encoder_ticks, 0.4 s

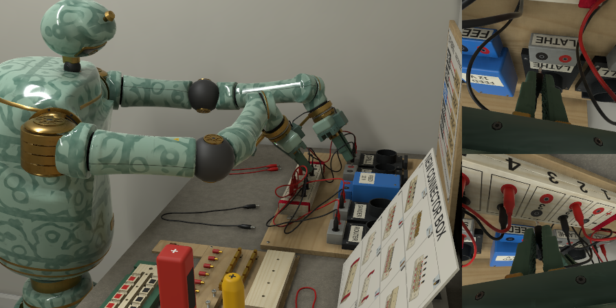R joints 94 6 -80 77 78 -91 83, 653 38 83, 56 14 -82, -26 97 -1, 10. L joints 92 7 -58 36 84 -75 13, 782 105 83, 49 -29 -82, 51 86 0, 9. Torso joints 240. Base. Camera 381 -1311 625, 6 94 -34, 100 -7 -3
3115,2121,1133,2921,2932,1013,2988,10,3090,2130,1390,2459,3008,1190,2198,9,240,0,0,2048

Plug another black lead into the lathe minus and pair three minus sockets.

3108,2120,1131,2916,2924,1021,2985,0,3074,2146,1385,2496,3001,1190,2217,0,240,0,0,2048
